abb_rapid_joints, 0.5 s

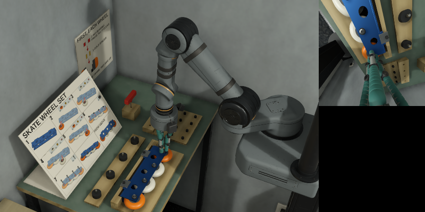R joints -39 46 44 133 2 4 -124, 454 67 65, 0 0 -100, 92 38 0, 8. Torso joints 899. Base. Camera -27 1135 1304, 32 -68 -66, -90 -43 1
MoveAbsJ [-38.9,45.7,43.6,132.6,2.2,4.5,-123.7], vmax, fine, tool0;
g_MoveTo 8.4;
Set_torso [899.2];
Set_base [0.0,0.0,0.0];

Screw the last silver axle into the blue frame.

MoveAbsJ [-46.2,55.3,44.2,128.6,-1.3,8.5,-63.1], vmax, fine, tool0;
g_MoveTo 0.2;
Set_torso [898.0];
Set_base [0.0,0.1,0.0];
